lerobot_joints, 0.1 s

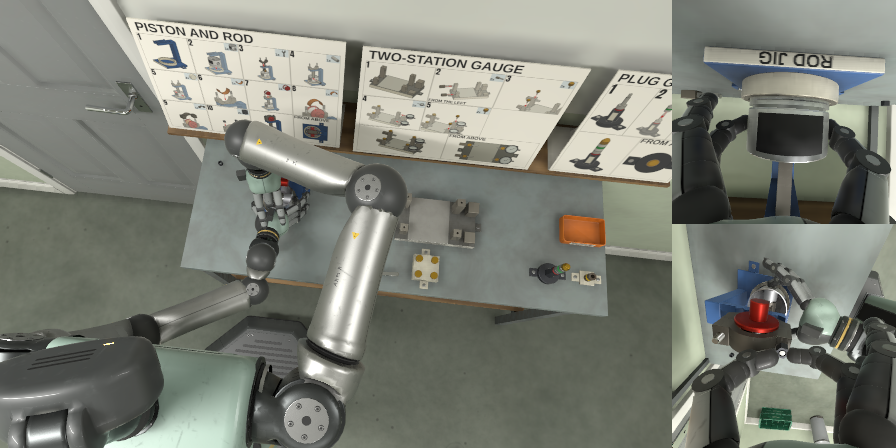R joints 103 16 -112 93 -71 12 -29, 534 -57 218, 0 1 -100, -96 -27 0, 7, tips 0 -15 129, 23 88 140, 0 10 130, -23 90 139. L joints 10 -3 -61 81 56 -35 -84, 568 -61 55, 87 -2 -50, 2 100 1, 77, tips 0 52 145, 23 -78 145, 0 -43 144, -23 -77 145. Torso joints 848. Base. Camera 160 -266 1307, 27 3 -96, 11 -99 0
{"right_j1.pos": 103.2, "right_j2.pos": 16.1, "right_j3.pos": -111.7, "right_j4.pos": 93.3, "right_j5.pos": -70.6, "right_j6.pos": 11.6, "right_j7.pos": -28.9, "right_grip.pos": 6, "right_thumb_x.pos": 0.0, "right_thumb_y.pos": -14.7, "right_thumb_z.pos": 128.8, "right_index_x.pos": 23.0, "right_index_y.pos": 88.0, "right_index_z.pos": 139.7, "right_middle_x.pos": 0.0, "right_middle_y.pos": 10.4, "right_middle_z.pos": 130.5, "right_ring_x.pos": -23.0, "right_ring_y.pos": 89.7, "right_ring_z.pos": 139.4, "left_j1.pos": 9.7, "left_j2.pos": -2.7, "left_j3.pos": -61.1, "left_j4.pos": 81.0, "left_j5.pos": 56.1, "left_j6.pos": -34.6, "left_j7.pos": -84.0, "left_grip.pos": 61, "left_thumb_x.pos": 0.0, "left_thumb_y.pos": 51.8, "left_thumb_z.pos": 144.7, "left_index_x.pos": 23.0, "left_index_y.pos": -77.5, "left_index_z.pos": 145.1, "left_middle_x.pos": 0.0, "left_middle_y.pos": -42.9, "left_middle_z.pos": 144.4, "left_ring_x.pos": -23.0, "left_ring_y.pos": -77.3, "left_ring_z.pos": 145.0, "t1.pos": 848.5, "forward.pos": 0.0, "left.pos": 0.0, "turn_left.pos": 0.0}

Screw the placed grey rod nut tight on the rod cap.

{"right_j1.pos": 102.4, "right_j2.pos": 16.3, "right_j3.pos": -110.7, "right_j4.pos": 93.2, "right_j5.pos": -71.4, "right_j6.pos": 10.6, "right_j7.pos": -1.2, "right_grip.pos": 0, "right_thumb_x.pos": 0.0, "right_thumb_y.pos": -8.3, "right_thumb_z.pos": 125.0, "right_index_x.pos": 23.0, "right_index_y.pos": 81.1, "right_index_z.pos": 143.7, "right_middle_x.pos": 0.0, "right_middle_y.pos": 0.3, "right_middle_z.pos": 124.6, "right_ring_x.pos": -23.0, "right_ring_y.pos": 85.7, "right_ring_z.pos": 141.7, "left_j1.pos": 9.7, "left_j2.pos": -2.7, "left_j3.pos": -61.1, "left_j4.pos": 80.9, "left_j5.pos": 56.1, "left_j6.pos": -34.5, "left_j7.pos": -84.0, "left_grip.pos": 49, "left_thumb_x.pos": 0.0, "left_thumb_y.pos": 36.9, "left_thumb_z.pos": 144.5, "left_index_x.pos": 23.0, "left_index_y.pos": -78.1, "left_index_z.pos": 145.3, "left_middle_x.pos": 0.0, "left_middle_y.pos": -22.1, "left_middle_z.pos": 140.6, "left_ring_x.pos": -23.0, "left_ring_y.pos": -77.4, "left_ring_z.pos": 144.9, "t1.pos": 849.0, "forward.pos": 0.0, "left.pos": 0.1, "turn_left.pos": 0.0}
